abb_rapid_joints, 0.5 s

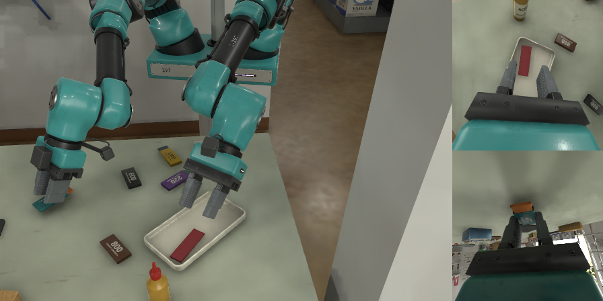R joints -9 74 44 -53 49 66, 936 -176 882, 46 -26 -85, 50 87 0, 28. L joints -7 70 41 -3 25 160, 967 135 918, 68 -31 -66, -37 -93 4, 39. Camera 1473 265 1421, -80 -13 -59, -15 99 -1
T_ROB_R: MoveAbsJ [-9.1,74.1,43.6,-52.8,49.1,65.5], vmax, fine, tool0;
T_ROB_R: g_MoveTo 28.1;
T_ROB_L: MoveAbsJ [-6.9,70.4,40.9,-2.9,25.4,160.2], vmax, fine, tool0;
T_ROB_L: g_MoveTo 39.3;

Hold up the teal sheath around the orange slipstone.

T_ROB_R: MoveAbsJ [-10.9,67.4,49.7,-32.3,47.0,56.1], vmax, fine, tool0;
T_ROB_R: g_MoveTo 0.9;
T_ROB_L: MoveAbsJ [-4.5,60.4,55.0,26.9,28.2,159.3], vmax, fine, tool0;
T_ROB_L: g_MoveTo 41.9;
